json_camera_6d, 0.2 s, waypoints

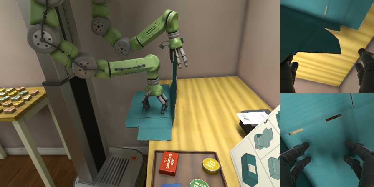R 82 81 949, 11 89 45, -90 -11 43, 74, tips 18 -45 146, 18 45 147, -18 45 147, -18 -46 147. L 229 -185 1046, 27 87 41, -14 -38 91, 126, tips 19 74 147, 18 -75 147, -18 -74 147, -18 74 147. Base. Camera 521, -10 -89 -44
{"right": {"position": [0.082, 0.081, 0.949], "rotation": [-0.431, 0.447, -0.784, -0.896, -0.108, 0.432], "gripper": 0.074, "thumb": [0.018, -0.045, 0.146], "index": [0.018, 0.045, 0.147], "middle": [-0.018, 0.045, 0.147], "ring": [-0.018, -0.046, 0.147]}, "left": {"position": [0.229, -0.185, 1.046], "rotation": [-0.952, 0.305, -0.016, -0.138, -0.384, 0.913], "gripper": 0.126, "thumb": [0.019, 0.074, 0.147], "index": [0.018, -0.075, 0.147], "middle": [-0.018, -0.074, 0.147], "ring": [-0.018, 0.074, 0.147]}, "base": [0.000, 0.000, 0.000]}

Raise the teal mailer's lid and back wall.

{"right": {"position": [0.080, 0.089, 0.951], "rotation": [-0.432, 0.441, -0.787, -0.896, -0.110, 0.430], "gripper": 0.076, "thumb": [0.018, -0.046, 0.146], "index": [0.018, 0.047, 0.148], "middle": [-0.018, 0.045, 0.147], "ring": [-0.018, -0.043, 0.147]}, "left": {"position": [0.279, -0.178, 1.043], "rotation": [-0.933, 0.358, 0.028, -0.115, -0.373, 0.921], "gripper": 0.126, "thumb": [0.018, 0.074, 0.147], "index": [0.018, -0.075, 0.146], "middle": [-0.018, -0.074, 0.147], "ring": [-0.018, 0.074, 0.147]}, "base": [0.000, 0.000, 0.000]}
